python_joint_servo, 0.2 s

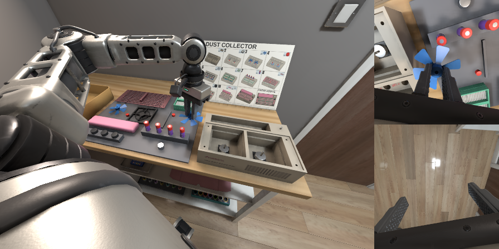R joints -17 121 23 80 -61 98 -128, 398 -479 1091, 0 0 -100, 77 64 0, 110. L joints 102 61 -97 114 97 -91 46, 399 258 934, 0 0 -100, 11 99 0, 20. Torso joints 350. Base. Head 37 44. Camera 105 50 1227, 57 44 -69, 61 -79 0
right.servo_j([-0.297, 2.106, 0.400, 1.390, -1.071, 1.710, -2.227])
right.gripper.move(0.110)
left.servo_j([1.785, 1.065, -1.695, 1.986, 1.688, -1.591, 0.805])
left.gripper.move(0.020)
torso.move(0.350)
base.move(0.000, 0.000, 0.000)
head.move(0.653, 0.766)

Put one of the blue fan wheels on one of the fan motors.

right.servo_j([-0.296, 2.103, 0.399, 1.395, -1.074, 1.707, -2.225])
left.servo_j([1.771, 0.897, -1.696, 1.984, 1.697, -1.551, 0.968])
left.gripper.move(0.010)
torso.move(0.352)
